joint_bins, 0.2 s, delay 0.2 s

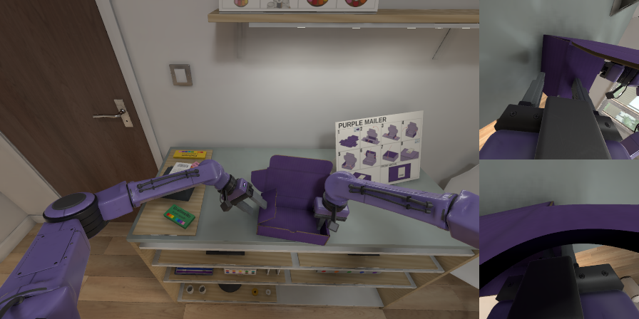R joints 106 26 49 82 -50 -71 60, 565 -169 841, 0 -1 -100, 7 -100 1, 13. L joints 71 45 96 90 -50 -59 49, 547 64 891, 5 -73 -69, 5 -68 73, 56. Torso joints 740. Base. Head 14 41. Camera 132 21 1465, 74 19 -65, 24 -97 0

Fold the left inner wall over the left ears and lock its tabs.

128 128 128 128 128 128 128 11 142 115 116 124 121 115 151 153 128 128 128 128 128 128
